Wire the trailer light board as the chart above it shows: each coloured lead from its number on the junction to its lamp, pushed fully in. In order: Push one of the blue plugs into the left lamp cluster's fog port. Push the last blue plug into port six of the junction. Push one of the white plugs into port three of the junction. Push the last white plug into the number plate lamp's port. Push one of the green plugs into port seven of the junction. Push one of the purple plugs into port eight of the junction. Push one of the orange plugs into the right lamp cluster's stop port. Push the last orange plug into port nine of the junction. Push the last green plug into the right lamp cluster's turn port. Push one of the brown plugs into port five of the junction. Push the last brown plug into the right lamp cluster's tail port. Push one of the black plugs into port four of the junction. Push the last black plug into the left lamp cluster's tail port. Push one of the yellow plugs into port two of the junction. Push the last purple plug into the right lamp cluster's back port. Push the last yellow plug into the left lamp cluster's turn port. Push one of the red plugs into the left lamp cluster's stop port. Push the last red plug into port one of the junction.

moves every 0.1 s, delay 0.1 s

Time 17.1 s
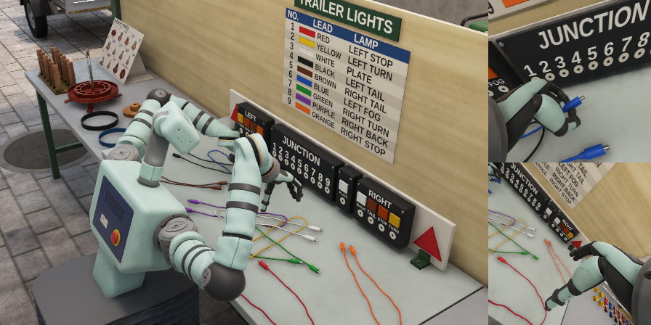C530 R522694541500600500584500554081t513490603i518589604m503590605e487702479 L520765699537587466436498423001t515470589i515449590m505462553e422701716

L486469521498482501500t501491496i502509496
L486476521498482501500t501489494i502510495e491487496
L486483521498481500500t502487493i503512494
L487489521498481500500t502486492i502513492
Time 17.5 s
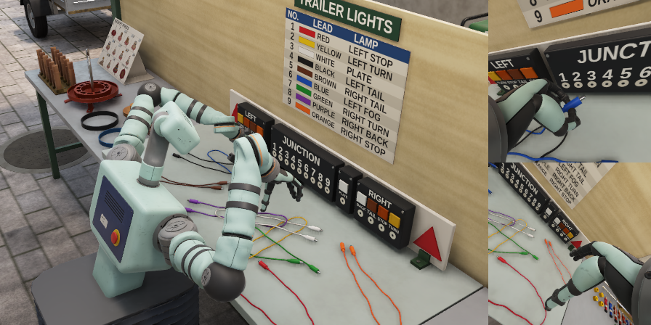C530 R522694541500600500584500554081t513490603i518589604m503590605e487703479 L514753708544586475459494409001t515469589i516449591m505462553e415695715

L486494521498481500500t502484491i500515491
L486498521498481500500i496514491
L486499521498481500500t504484491i499516490
L486500521498481500500t504488494i500513493
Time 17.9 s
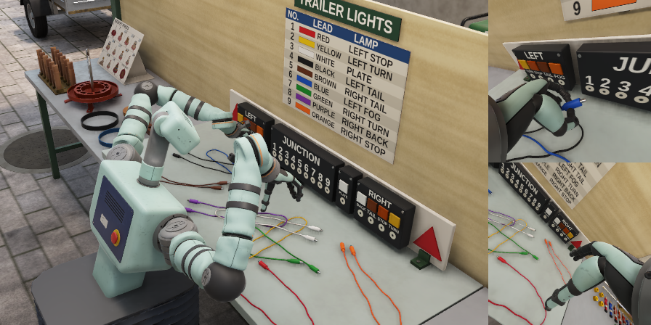C530 R522694541500600500584500554081t513490603i518589604m503590605e487703479 L509752717550585484484491402000t513468589i518450590m505462553e412693714

L486501521498482499500t504492497i500508496m500499499
L487503521498482499500t503494498i500507497
L487505521498481499500
L487508520499481499500
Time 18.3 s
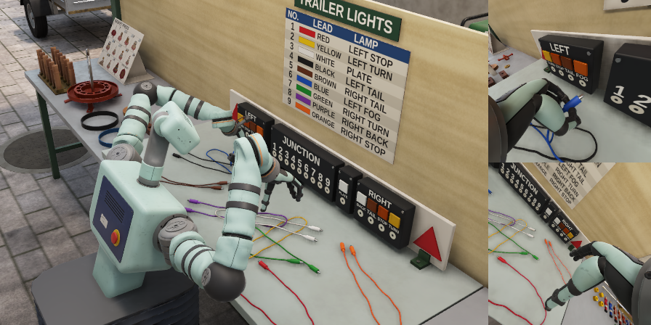C530 R522694541500600500584500554081t513490603i518589604m503590605e487703479 L503753728554584497516487402001t516469589i515449591m505462552e412694715

L488512521499481499500
L494516521498482499500e516504499
L502517520499484498500
L508517515500487499500t501492496i502508496m500501501
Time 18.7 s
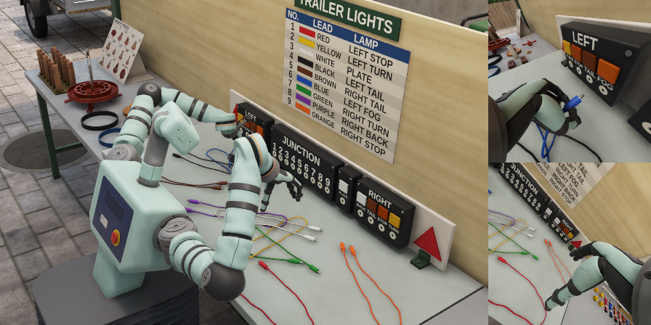C530 R522694541500600500584500554081t513490603i518589604m503590605e487703479 L500760738554583511542484411001t517469590i515449591m505461552e415695715

L512514511500491499500t501490495i502510495
L513510509500495499500t501488494i503512494
L512507508500497500500t501487493i502513492
L509503507500498500500t501485492i501515490
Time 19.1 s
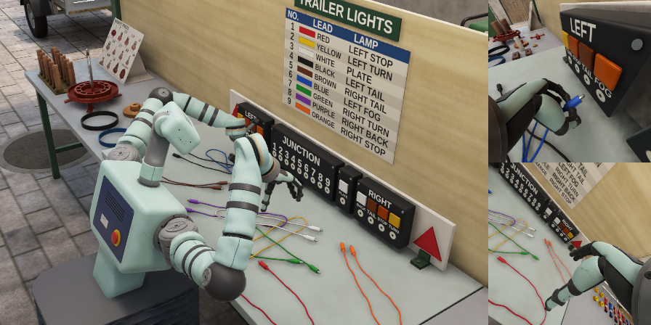C530 R522694541500600500584500554081t513490603i518589604m503590605e487703479 L506766744553583517553483417000t516469589i520450591m505462553e425699714

L506500505t502484491i497516489
L504498503500500499500t503486492i498515490
L502498501t503490496i500511494m500499499
Lt503494498i500507497
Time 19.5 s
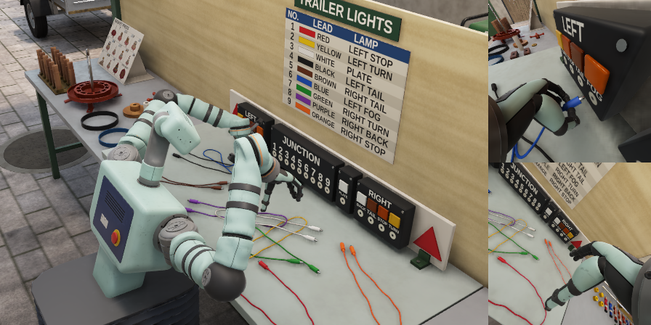C530 R522694541500600500584500554081t513490603i518589604m503590605e487703479 L509767746553583517554483418000t515468589i516450591m505462553e429701713

Lt502494498
hold
Lm500501501
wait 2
L500499500
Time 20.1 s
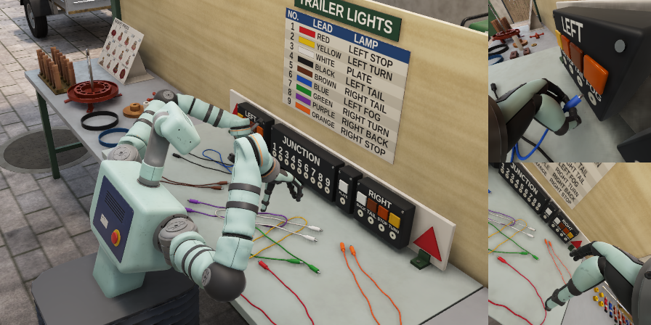C530 R522694541500600500584500554081t513490603i518589604m503590605e487703479 L509767746554583517554483417001t517469590i515449591m505462552e429701713

L501501500
L503503500
L504504500
L504502500
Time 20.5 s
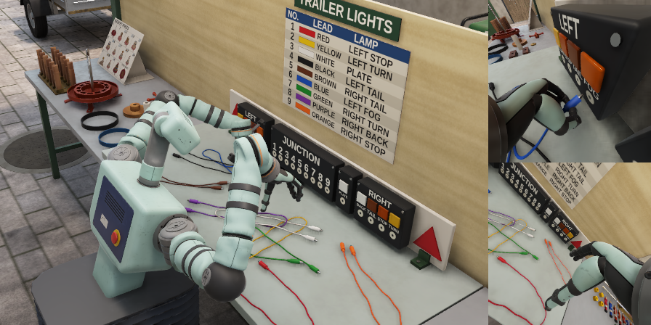C530 R522694541500600500584500554081t513490603i518589604m503590605e487703479 L510768746554583517554483418000t517469590i515449591m505463553e430702713

L502501500
L500500499
hold
hold
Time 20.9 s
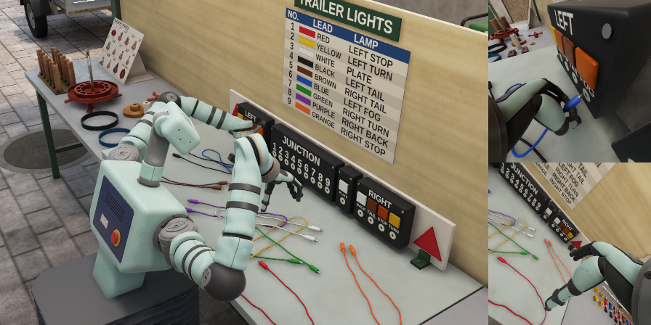C530 R522694541500600500584500554081t513490603i518589604m503590605e487703479 L512769746554583517554483418000t517469590i515449591m505463553e432703713

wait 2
L500499500
L501500499
L502500499
L503499501
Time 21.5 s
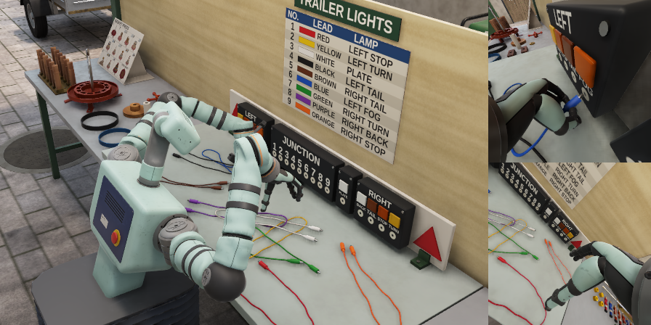C530 R522694541500600500584500554081t513490603i518589604m503590605e487703479 L512769745554583517554483417000t517469590i515449591m505463553e432703713

L503499502
L502498502
L500495503
L499493503t500492496i502509494
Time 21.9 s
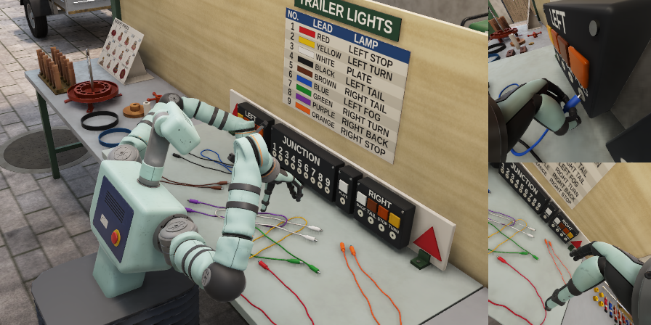C530 R522694541500600500584500554081t513490603i518589604m503590605e487703479 L514770746553583517554483417000t517469590i515449591m505463553e434704712

L499494502t500490495i502511493
Lt502488494i503513492
L500497501t502486493i503514492
Lt503485491i504515490
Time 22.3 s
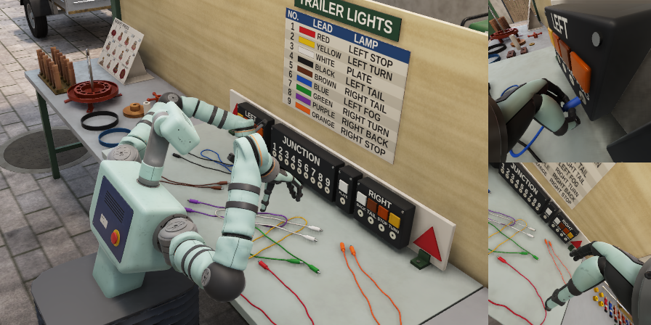C530 R522694541500600500584500554081t513490603i518589604m503590605e487703479 L513768747554583517554482418000t515469589i515450591m505463553e433703712

Lt503484491i504516490
hold
Lt503485492
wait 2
L500497501
L501496501
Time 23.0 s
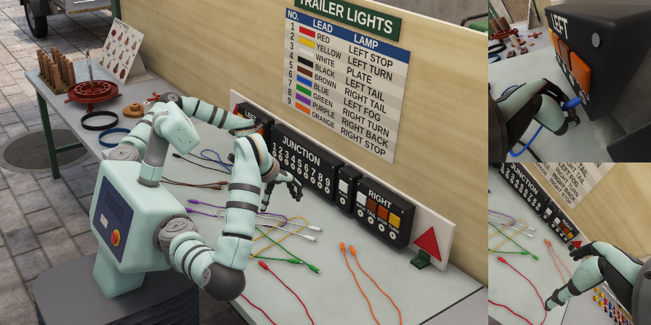C530 R522694541500600500584500554081t513490603i518589604m503590605e487703479 L513768747554583517554483418000t515468589i515450591m505463553e433703712

L501495502
L502495503
L503495503
L505496504
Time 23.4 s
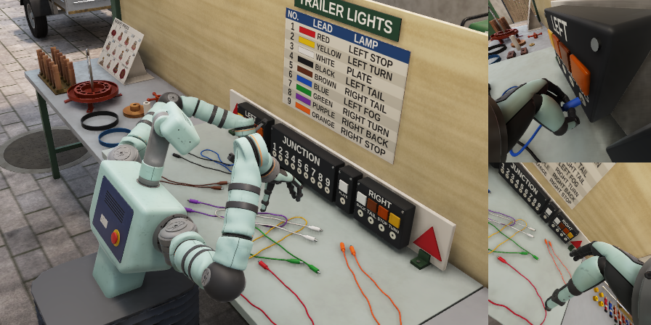C530 R522694541500600500584500554081t513490603i518589604m503590605e487703479 L513768747553583517554483418000t515468589i515450591m505462552e433703712

L506497504
L506497504
L505497503
Lt504484490
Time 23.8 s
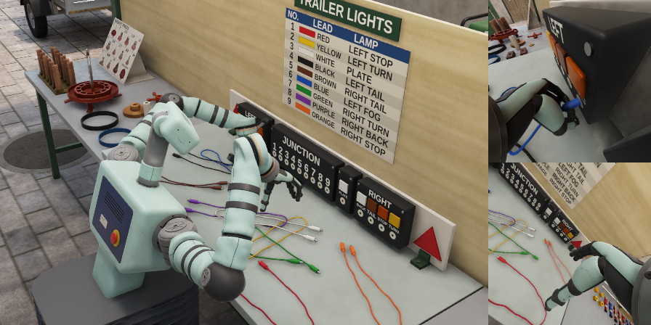C530 R522694541500600500584500554081t513490603i518589604m503590605e488703479 L514767748553583517554482418000t514468589i515450591m505462552e434704712

L503497501
L501497500
L500497499
L499497499
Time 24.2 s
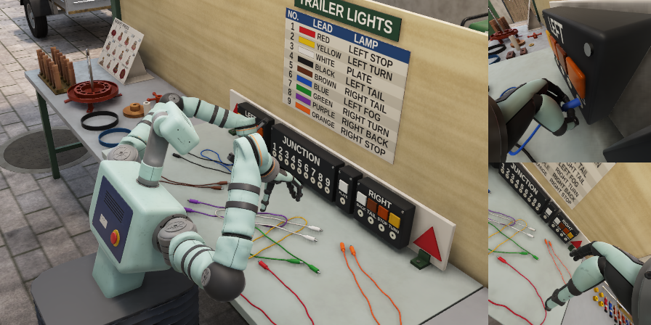C530 R522694541500600500584500554081t513490603i518589604m503590605e488703479 L514767748553583517554482418000t513468589i515450591m505462552e434704712

hold
hold
L499498499
hold
hold
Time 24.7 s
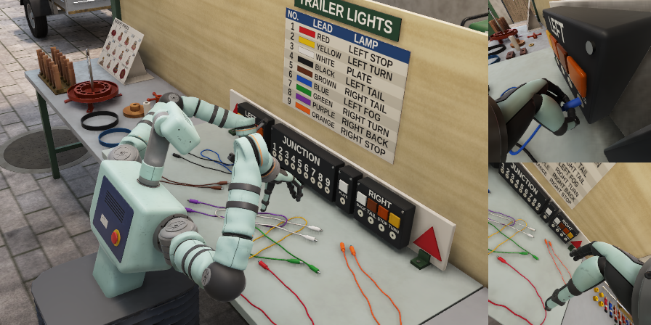C530 R522694541500600500584500554081t513490603i518589604m503590605e487703479 L514768748553583517554483417000t514468589i515450591m505462552e434703712

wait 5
Lt502485491i503515491
Lt501493496i502508496
Lt500501500i500501500
Li499499500
L499499500t500501500i499499500
Lt500502499i500499499
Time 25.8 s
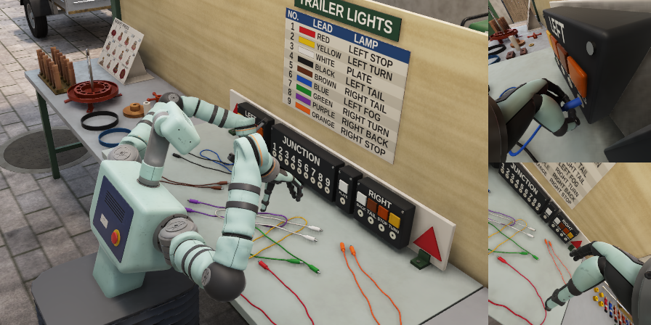C530 R522694541500600500584500554081t513490603i518589604m503590605e487703479 L514767748554583517554482418002t514470590i515448592m505462553e433703712

Lt500503499i500498499
Lt499511500i499491499m500501503
Lt499513501i498487500m500501507
Li499491500
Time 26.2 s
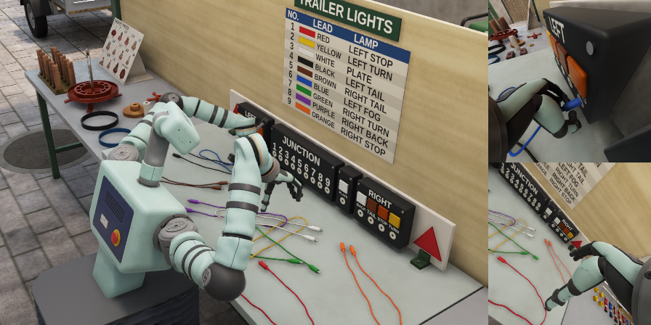C530 R522694541500600500584500554081t513490603i518589604m503590605e487703479 L514767748554583517554483417011t514476590i514443591m505463553e433703712

Lm500500506
Lm500501508
Lt500501500m500500508
L500498500i500500501m500499508
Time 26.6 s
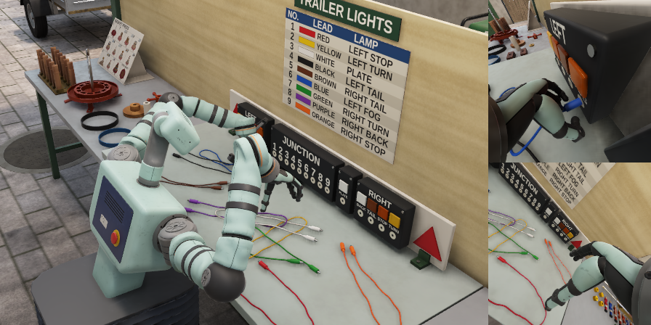C530 R522694541500600500584500554081t513490603i518589604m503590605e487703479 L514767747554583517554483417021t513484590i514436591m506464558e433703712

L501495501m499498507
L497487501500502500500m499497507
L490476498501505500500
L485471491501510501500m500499498
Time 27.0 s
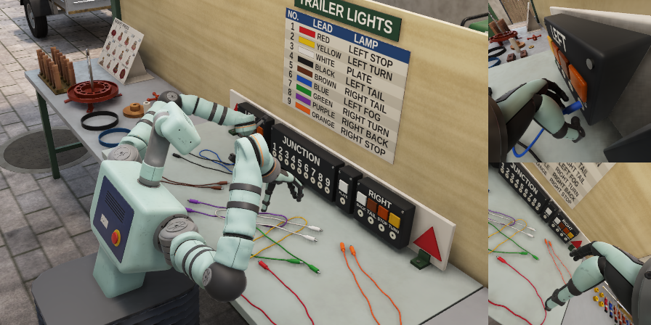C530 R522694541500600500584500554081t513490603i518589604m503590605e488703479 L513763748554583516552483416023t513484590i514436592m505463567e432702712

L483474484501515501500m500501495
L486482480501518501500
L492490477502519502500m500501497
L496495476502519502500
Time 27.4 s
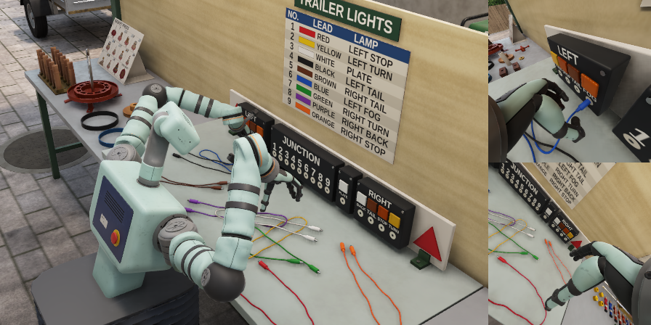C530 R522694541500600500584500554081t513490603i518589604m503590605e487703479 L507754740555583506531486406022t513484590i514436592m505463563e420696714

L497496475501518501500
L497496474501519501500
L497497474502519501500
L496498475502519501500
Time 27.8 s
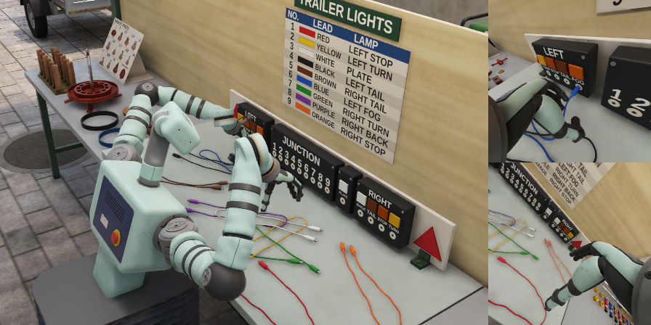C530 R522694541500600500584500554081t513490603i518589604m503590605e487703479 L506753728553585493503489401022t513484590i514436592m505464562e412695715

L497499475502519501500
L497499475502519500500
L497500474502519500500
L497503474502518500500
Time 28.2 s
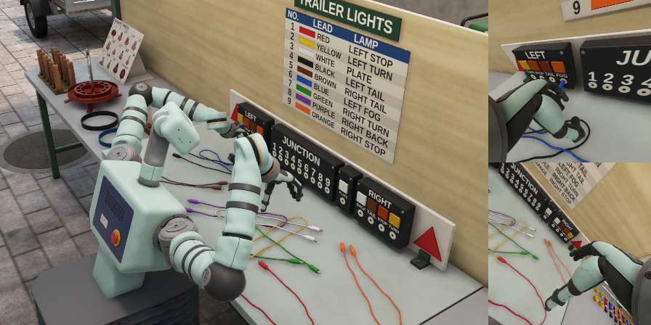C530 R522694541500600500584500554081t513490603i518589604m503590605e487703479 L505753716548586481474493404022t513484590i514436592m505464562e407695716

L497507474502518500500e496501501
L497512475502519500500
L498516475502519500500
L499522475501519500500
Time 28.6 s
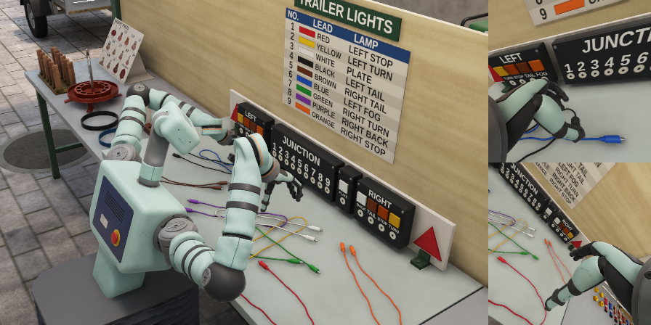C530 R522694541500600500584500554081t513490603i518589604m503590605e487703479 L504757705541587472448497415022t513484590i514436592m505464562e405696717

L500527476501519499500
L502526480501516499500
L505522485501512499500
L505516490501508500500
